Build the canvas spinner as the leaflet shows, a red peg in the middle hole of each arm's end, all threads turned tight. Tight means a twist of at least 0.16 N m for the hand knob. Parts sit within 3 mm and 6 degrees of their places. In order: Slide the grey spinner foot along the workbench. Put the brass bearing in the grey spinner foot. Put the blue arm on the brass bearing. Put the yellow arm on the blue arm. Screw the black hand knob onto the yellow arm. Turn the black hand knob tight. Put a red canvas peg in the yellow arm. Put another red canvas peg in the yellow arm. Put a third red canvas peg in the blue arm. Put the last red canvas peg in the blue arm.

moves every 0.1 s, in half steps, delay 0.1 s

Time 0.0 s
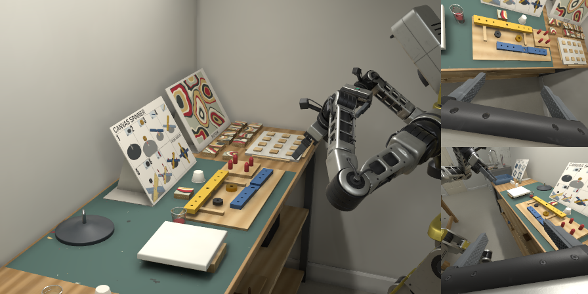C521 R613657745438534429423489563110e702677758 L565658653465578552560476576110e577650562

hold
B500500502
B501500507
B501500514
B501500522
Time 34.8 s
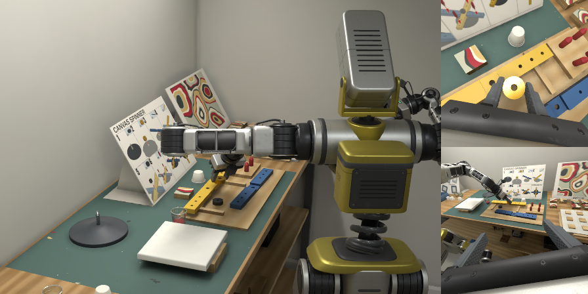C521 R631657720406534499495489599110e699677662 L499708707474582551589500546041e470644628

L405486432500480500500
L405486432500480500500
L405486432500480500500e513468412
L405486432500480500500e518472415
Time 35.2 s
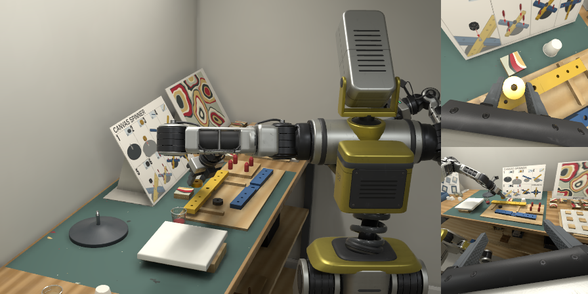C521 R631657720406534499495489599110e699677662 L479705692467582547581500558041e469636607

L406486435499480502500
L407486433499480502500
L405486432500480500500
L405484432500480500500
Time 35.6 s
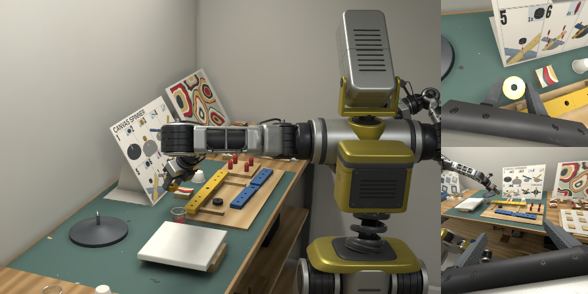C521 R630657720406534499495489599110e699677662 L459702678460582542572500569041e474630591

L405484432500480500500
L407486433500482500500
L407486431499482502500e520484471
L405484430499480502500e517490476
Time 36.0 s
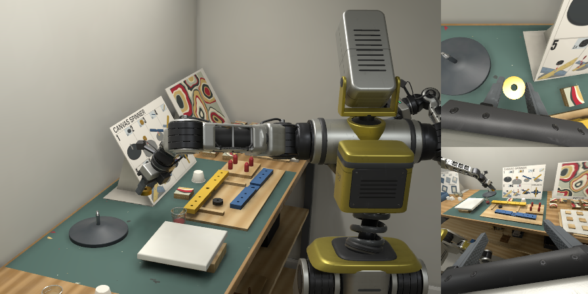C521 R630657720406534499495489599110e699677662 L439699663455582536562500579041e479624581

L405484430500480500500e511492485
L407484433500480500500e507492492
L409488433499480502500e504496495
L419498441499482502500e497504503
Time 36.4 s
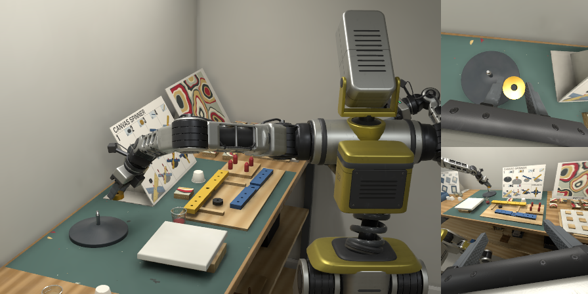C521 R630657720406534499495489599110e699677662 L419696648450582529549500587041e482622577

L434510452500486500500
L461524472
L485530489
L500522500
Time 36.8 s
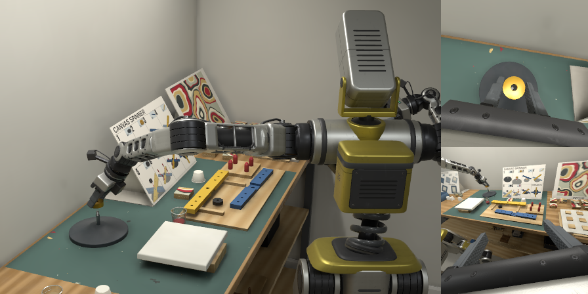C521 R630657720406534499495489599110e699677662 L407700640448582525542500591041e481624578

hold
hold
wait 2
L501502498
L503504499
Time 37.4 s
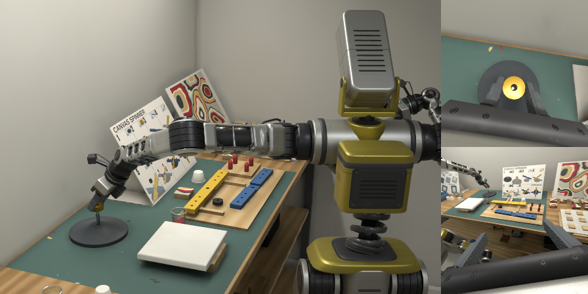C521 R630657720406534499495489599110e699677662 L407702640448582525542500591041e480624579

L502506501
L500510500
L500512500
L500512500
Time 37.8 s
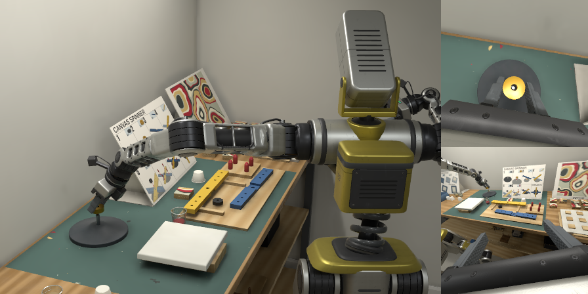C521 R630657720406534499495489599110e699677662 L407704640448582524542500591041e480625580

L502510501
L502510501
L500510500
L500510500
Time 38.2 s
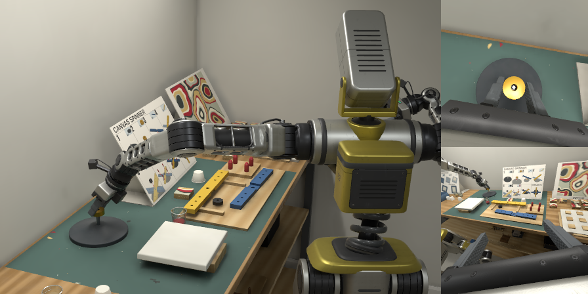C521 R630657720406534499495489599110e699677662 L407706640448582525542500591041e479625580

L500510500
L500510500
L500512500
L500512500
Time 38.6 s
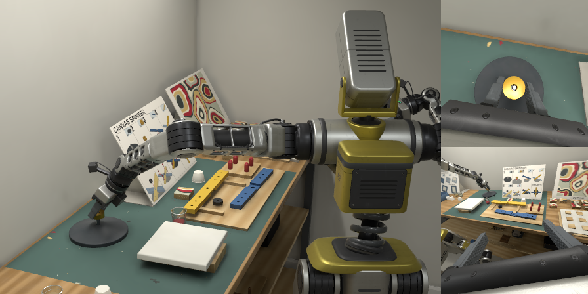C521 R630657720406534499495489599110e699677662 L407708640448582525542500591041e478626581

L500510500
L501510498
L501510498
L500510500
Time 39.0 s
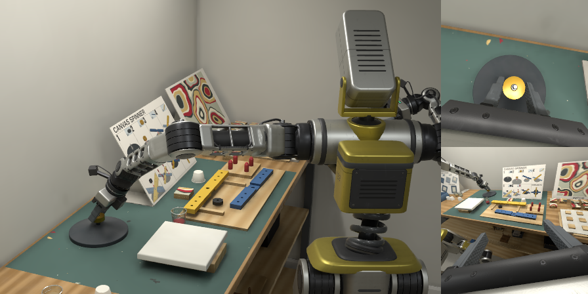C521 R630657720406534499495489599110e699677662 L407711640448582525542500591041e478627582

L500510500
L500512500
L502512501
L502510501
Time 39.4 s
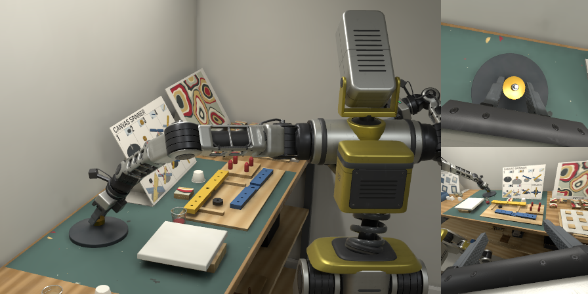C521 R631657720406534499495489599110e699677662 L407714640448582524542500591041e477628583

L500506500
hold
L500500500
hold
L500500500500498500517
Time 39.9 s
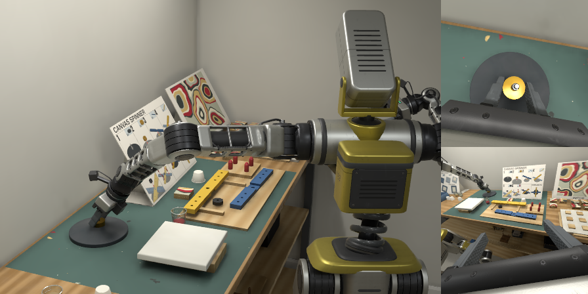C521 R630657720406534499495489599110e699677662 L407715640448582525542500591041e477628584

hold
L500500500500500500500
hold
hold
L500488500
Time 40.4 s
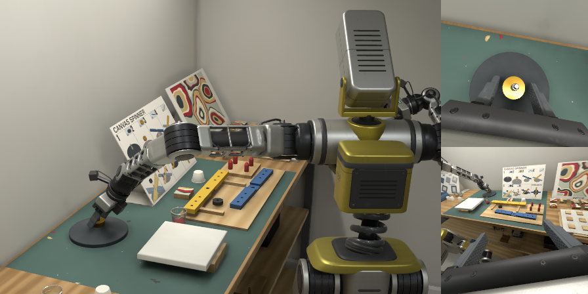C521 R631657720406534499495489599110e699677662 L407715640447582524542500591058e477628584

L500468500
L513448506500504500500
L532436519500512500500e520476471
L555448538500522500500e520480473
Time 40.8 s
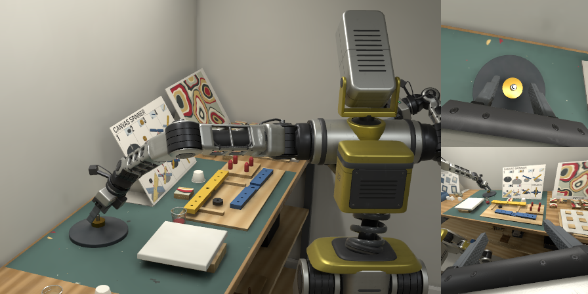C521 R630657720406534499495489599110e699677662 L408709640448582525543500590058e478626582

L578478556500530500500e512490483
L592500565500536500500e507494492
L596506566500538500500e503496499
L595506564500538500500e499500502
